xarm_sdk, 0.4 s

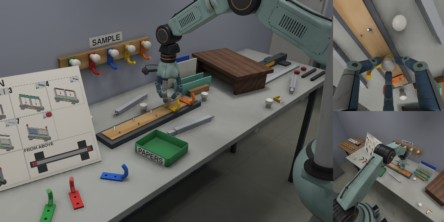R 611 155 72, 0 0 -100, 70 -72 0, 36, tips 0 -27 146, 22 13 147, -22 13 147. Base. Camera -409 860 662, 73 -50 -47, -55 -83 4
arm.set_servo_cartesian([610.6, 155.4, 71.6, 179.9, 0.3, 44.2])
arm.set_gripper_position(218)
arm.move_thumb(0.0, -26.6, 146.3)
arm.move_index(22.5, 13.4, 147.1)
arm.move_middle(-22.4, 13.2, 146.7)
base.move(0.0, 0.0, 0.0)

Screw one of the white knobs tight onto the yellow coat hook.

arm.set_servo_cartesian([610.4, 155.1, 71.8, 180.5, 0.2, 95.7])
arm.set_gripper_position(220)
arm.move_thumb(0.0, -26.7, 146.3)
arm.move_index(21.9, 13.7, 147.0)
arm.move_middle(-22.2, 13.0, 146.6)
